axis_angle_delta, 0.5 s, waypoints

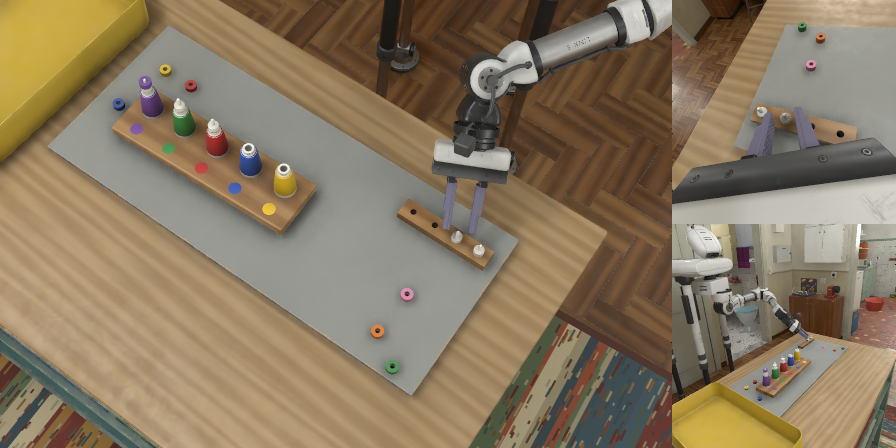R 777 66 59, 75 6 -66, 9 -100 1, 28. Camera 1439 16 1319, -44 -10 -90, -24 97 1

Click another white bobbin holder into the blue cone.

position: 1.0 0.1 -1.6; rotation: 0.89 -0.45 0.07 0.5; gripper: 0.0
